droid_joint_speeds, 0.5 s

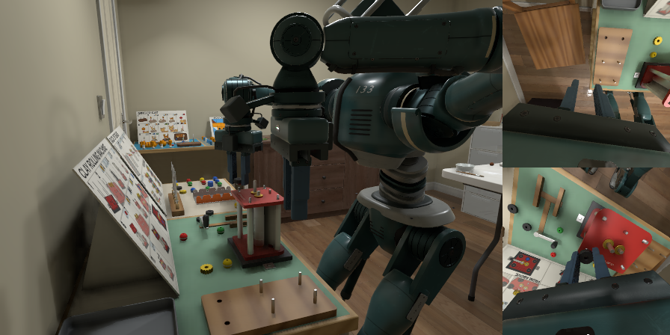R joints 100 12 -94 90 -80 88 -143, 437 16 175, 0 0 -100, -65 76 0, 24. L joints 126 63 -120 96 -74 91 19, 454 371 227, 0 0 -100, -17 -99 0, 29. Torso joints 364. Base. Camera 633 746 372, -29 -93 -22, -95 30 -1

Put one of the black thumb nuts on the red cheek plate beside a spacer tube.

[-0.04, 0.00, -0.03, 0.01, -0.04, -0.04, 0.00, 1.00, 0.00, 0.00, 0.00, 0.00, 0.00, 0.00, 0.00, 0.74, 0.000, 0.000, 0.000, 0.000]
